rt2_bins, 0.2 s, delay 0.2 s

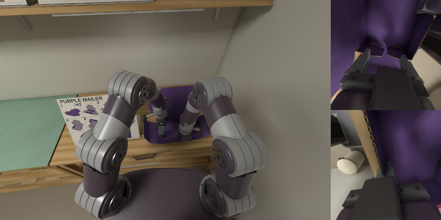R 357 -110 21, 0 0 -100, 99 13 0, 7. L 416 29 87, 1 1 -100, -99 -13 -1, 87. Base. Head 0 52. Camera 11 -1 764, 62 0 -79, 0 -100 0

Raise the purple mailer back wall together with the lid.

0 128 128 128 129 128 130 200 128 128 128 128 128 128 17 128 128 128 128 128
